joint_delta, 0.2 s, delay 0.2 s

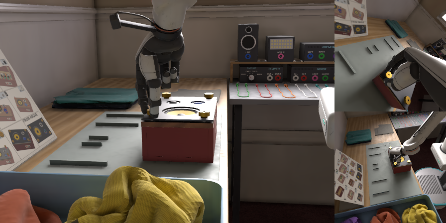R joints -26 20 115 -65 62 101, 573 109 137, -1 0 -100, 52 -85 -1, 26, tips 21 43 177, 34 90 178, 9 90 178, -14 57 92, -30 55 83. Torso joints 515. Base. Camera 257 999 347, 29 -93 -23, -96 -29 -2

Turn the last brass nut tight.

R585397647417115360501t500499500i500499500m500500500r500500501l501500502 B500500500
